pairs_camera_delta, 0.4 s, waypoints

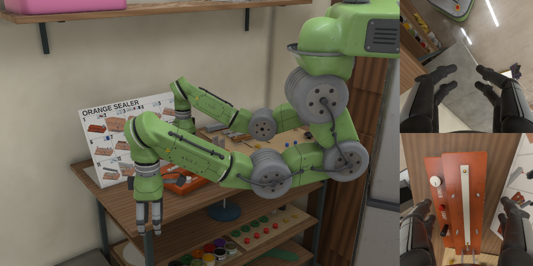R -59 80 1418, 1 92 38, -70 -26 66, 126, tips 18 -73 147, 18 73 147, -18 73 147, -18 -73 147. L -122 229 945, 1 92 38, 2 38 -92, 35, tips 18 25 147, 18 -25 147, -18 -25 147, -18 25 147. Base. Camera 716, -1 -92 -38

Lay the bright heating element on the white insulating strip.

R: position x=+9 y=-25 z=-3 rotation rx=+0.0 ry=-4.1 rz=-1.8 thumb thumb_x=+0 thumb_y=+0 thumb_z=+0 index index_x=+0 index_y=+1 index_z=+0 middle middle_x=+0 middle_y=+1 middle_z=+0 ring ring_x=+0 ring_y=+0 ring_z=+0 | L: position x=+0 y=+0 z=+0 grip=+1 thumb thumb_x=+0 thumb_y=+1 thumb_z=+0 index index_x=+0 index_y=+0 index_z=+0 middle middle_x=+0 middle_y=+0 middle_z=+0 ring ring_x=+0 ring_y=+0 ring_z=+0 | base forward=+0 left=+0 turn_left=+0.0
